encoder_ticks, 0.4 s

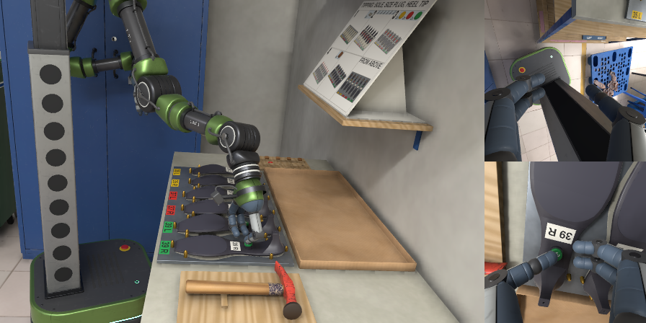R joints 73 29 61 -14 -52 -158, 247 -828 829, 0 -1 -100, 0 100 -1, 19, tips 0 -18 128, 12 18 131, -12 17 131. L joints -15 -35 138 65 -99 90, 196 26 932, -3 -42 -91, -43 -81 39, 58, tips 0 39 146, 12 -37 147, -12 -37 147. Torso joints 654. Base. Camera -158 -1576 1321, 43 84 -33, 90 -42 9
2876,2381,2743,1892,1456,248,19,0,-18,128,12,18,131,-12,17,131,1874,1650,3616,2789,920,3069,58,0,39,146,12,-37,147,-12,-37,147,654,0,0,2048

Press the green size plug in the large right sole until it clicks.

2876,2386,2710,1888,1480,255,20,0,-20,130,12,18,131,-12,18,131,1869,1652,3616,2787,923,3073,58,0,39,146,12,-38,147,-12,-37,147,654,0,0,2048
